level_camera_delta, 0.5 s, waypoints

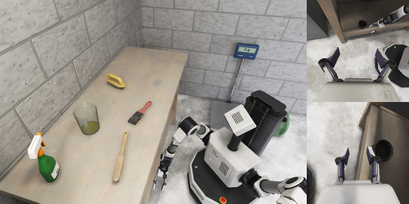R 34 1322 632, -26 73 -63, -96 -29 6, 50. L 231 970 300, -62 65 43, 52 -7 85, 96. Camera 1693, 0 65 76, 100 0 0

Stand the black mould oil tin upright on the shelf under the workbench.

R499500499 L500500500500500500500
